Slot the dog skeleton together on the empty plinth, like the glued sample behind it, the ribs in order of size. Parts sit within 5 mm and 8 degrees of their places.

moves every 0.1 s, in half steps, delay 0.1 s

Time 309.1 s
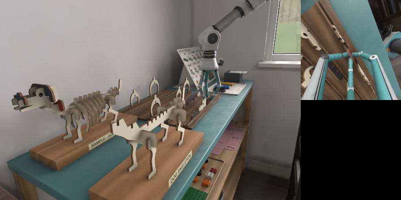C517 R568575495501600500498500400007t500489700i506504700m490504699e639448506

R480426480501496502500
R460414460500490500500
R435422437500480500500
R414438417500472500500
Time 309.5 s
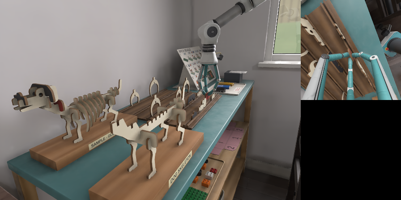C517 R566566493500600500499500400006t500491699i505506700m490503699e641447505

R403456405500466500500
R400464398500462500500
R399468393500460500500
R401470389500460500500
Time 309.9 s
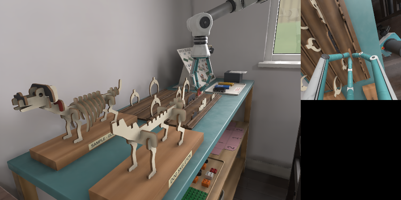C517 R551558479500600500516500401005t500491699i505506700m490502698e629451507

R404470387500460500500
R408470384500460500500e371532492
R412470384501458502500e372526484
R414470382500458503500e371520475
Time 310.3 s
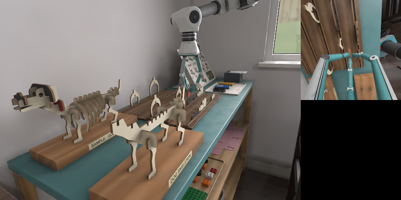C517 R536553462500600500537500407005t500491699i505506700m490502698e608458507

R417470380500458503500e369516466
R420470378498460501500
R423468375500458500500
R427470374501458502500
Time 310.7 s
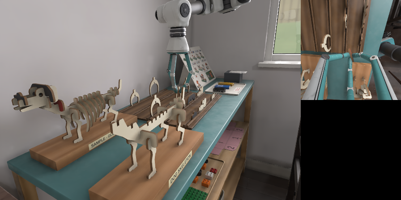C517 R522549443500600500558500418005t500491699i505506700m490502698e587461502

R429470370501458502500
R433470368500460503500
R434468367498460501500
R439468366498460501500e392498416
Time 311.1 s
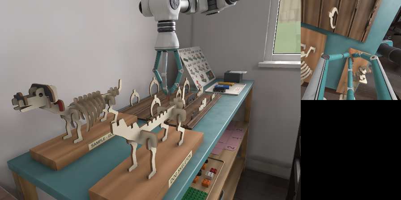C517 R511545423499600500575501433005t500491699i505506700m490502698e566463492

R443470365500458500500
R447470364501458502500
R449470363500458503500
R452470361500460503500
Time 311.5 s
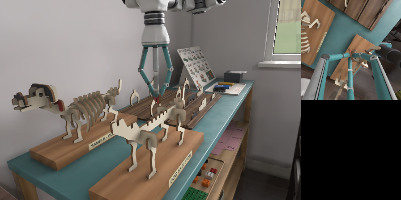C517 R501540402500600500588500452005t500491699i505506700m490502698e548462477

R455470361500460503500
R458470359500460503500
R461470356498460501500
R464472357498460501500
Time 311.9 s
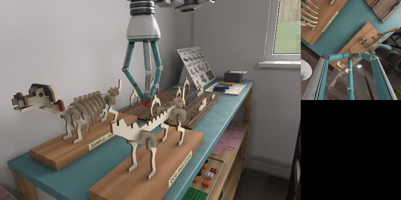C517 R494536380499600500596501473005t500491699i505506700m490502698e535461459

R469476363500464500500
R475482374501470502500
R482496400500480503500
R489510428
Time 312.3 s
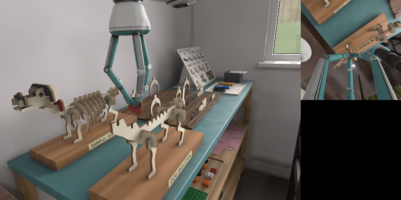C517 R488532358499600500600501493005t500491699i505506700m490502698e526460439

R495514461
hold
hold
R502500496500500500500
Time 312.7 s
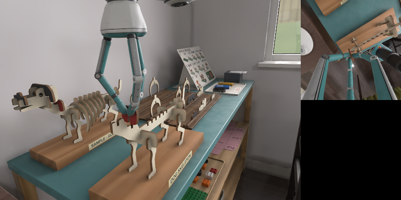C517 R487534349498600499600502497005t500491699i505506700m490502698e524461431

hold
hold
R503498498504492499500
R503498498508484501500
